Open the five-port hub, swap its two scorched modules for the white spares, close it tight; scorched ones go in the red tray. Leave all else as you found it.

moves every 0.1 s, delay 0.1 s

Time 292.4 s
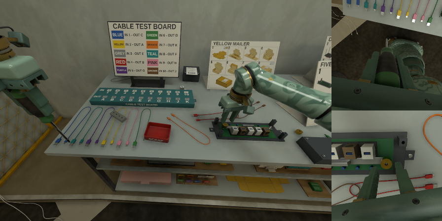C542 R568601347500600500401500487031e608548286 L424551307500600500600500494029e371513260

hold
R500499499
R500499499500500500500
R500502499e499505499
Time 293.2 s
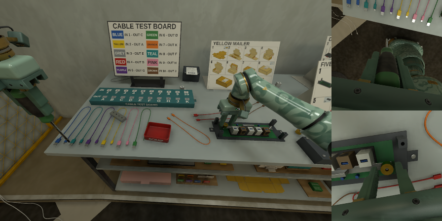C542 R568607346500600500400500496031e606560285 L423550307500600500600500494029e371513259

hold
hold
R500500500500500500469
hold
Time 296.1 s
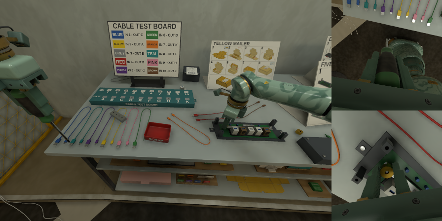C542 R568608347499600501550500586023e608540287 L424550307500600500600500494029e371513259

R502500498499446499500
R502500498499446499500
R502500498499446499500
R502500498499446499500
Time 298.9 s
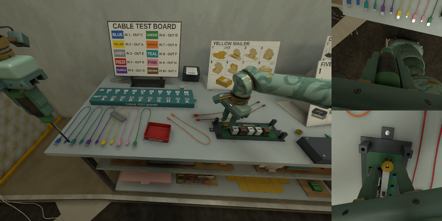C542 R568604346500600500481500598031e608535288 L423550307500600500600500494029e371513259

R500500500500554500500
R500499499500554500500e502510498
R499499499501554500500
R500500499501555500500
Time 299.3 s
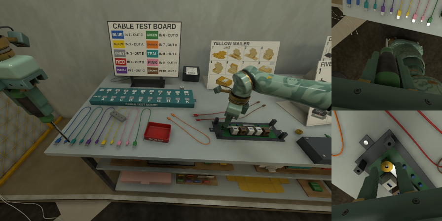C542 R568604346500600500560500580031e608539287 L423550307500600500600500494029e371513259

R500500500501554500500
R500500500500554500500
R500500499500554500500
R500499499501554500500
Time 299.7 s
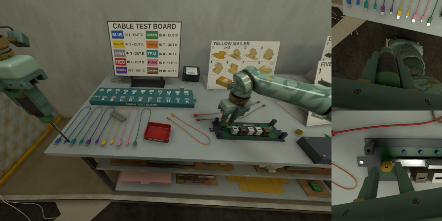C542 R568604346500600500600500509031e609542287 L423550307500600500600500494029e371513259

R500499500501555500500
R500500500500554500500
R499500499500554500500
R499500499500555500500
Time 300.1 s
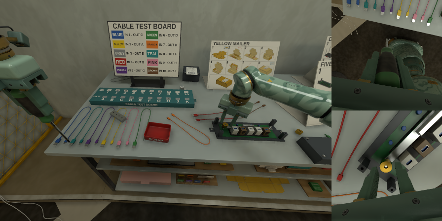C542 R568604347500600500574500432031e609546286 L423550307500600500600500494029e371513259

R500499500500554500500
R500499500500554500500
R500499499500554499500
R500500499500554499500
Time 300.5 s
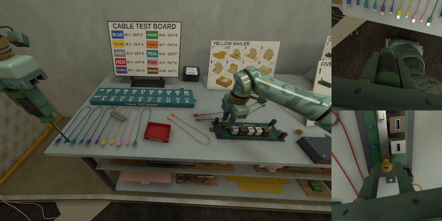C542 R568604347499600500499500400031e608550286 L423550307500600500600500494029e371513259

R500500500501554500500
R500500500501555500500
R500500499500554500500
R500499499500554500500
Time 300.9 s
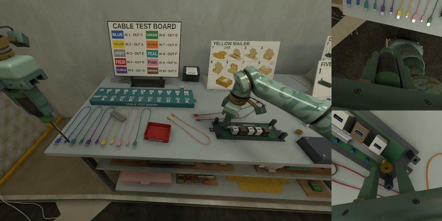C542 R568604346500600500425500434031e607554286 L423550307500600500600500494029e371513259

R499501499501549500500
R500507499501529500500
R500511500500509500500e497512498
R500509500
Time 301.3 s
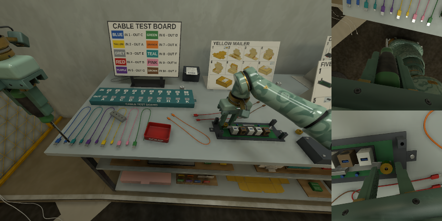C542 R568605346500600500400500495031e606559285 L423550307500600500600500494029e371513259

R500505499500499500469
R500501500
hold
hold
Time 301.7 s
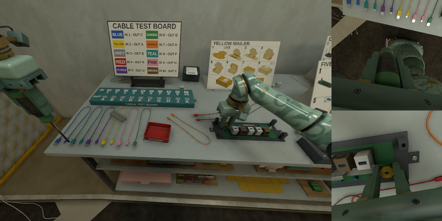C542 R568608346500600500400500496023e605561285 L423550307500600500600500494029e371513259

R499500499500495500500
R500500499500475500500
R500500499500454500500
R499500499499447500500
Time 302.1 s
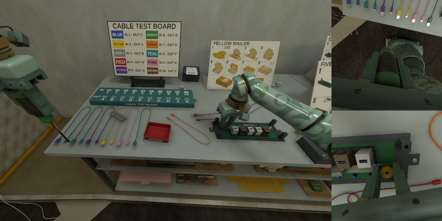C542 R568608346500600500402500479023e606560285 L423550307500600500600500494029e371513259

R499500499499446500500
R499500499499445500500
R499500499499445500500
R499500499499446500500
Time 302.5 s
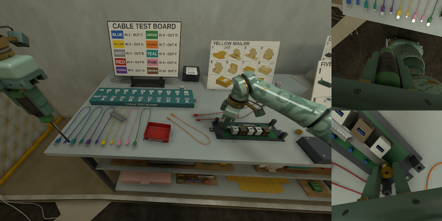C542 R568608347500600500450500414023e607555285 L423550307500600500600500494029e371513259

R498500499499446500500
R498500498499445500500
R498500498499446500500
R498500498499445500500
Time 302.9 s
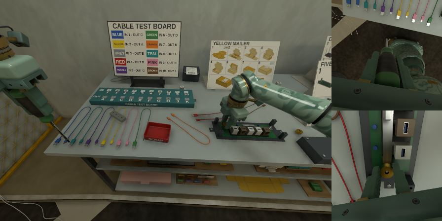C542 R568608347500600501530500405023e608550286 L423550307500600500600500494029e371513259

R498500497499445500500
R499500497499446500500
R499500497498446500500
R499500497498445500500
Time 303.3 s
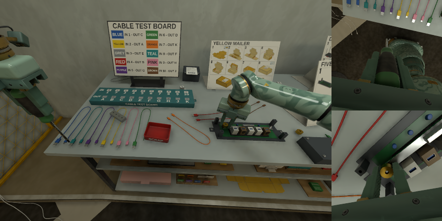C542 R568608347500600501591500459023e608546286 L423550307500600500600500494029e371513259

R499500497499445500500
R499500497499446500500
R500500497499446499500
R500500497499446499500
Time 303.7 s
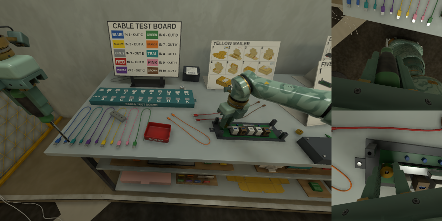C542 R568608347499600501591500540023e608543287 L423550307500600500600500494029e371513259

R500500497499445499500
R500500497499445500500
R501500498499446500500
R501500498499446499500
